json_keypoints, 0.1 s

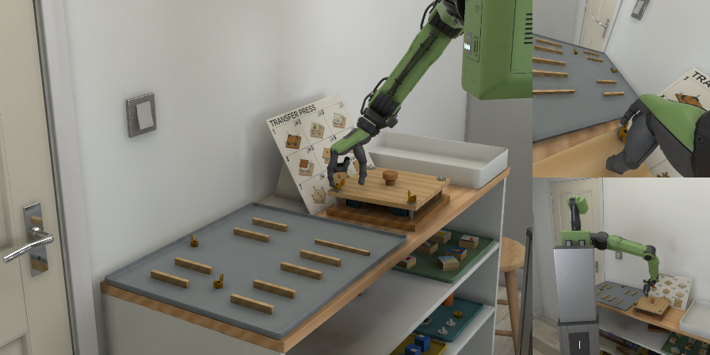R 252 -546 99, 2 11 -99, 100 3 2, 41, tips 15 8 125, 16 85 125, 6 44 74, -10 40 66. Base. Camera 631 1408 766, -8 -95 -31, -100 9 -2
{"arm": {"points": [250.4, -559.7, 218.0, 221.7, -547.4, 98.1, 282.9, -545.2, 99.3], "thumb": [14.7, 7.9, 124.8], "index": [16.2, 84.8, 125.3], "middle": [6.4, 43.5, 73.8], "ring": [-9.7, 40.3, 66.1]}, "base": [0.0, 0.0, 0.000]}

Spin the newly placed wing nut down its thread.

{"arm": {"points": [251.2, -568.3, 218.0, 221.6, -558.8, 97.9, 284.6, -557.6, 99.0], "thumb": [14.7, 7.8, 124.8], "index": [15.2, 88.3, 125.2], "middle": [6.4, 43.5, 73.9], "ring": [-9.7, 39.9, 65.4]}}
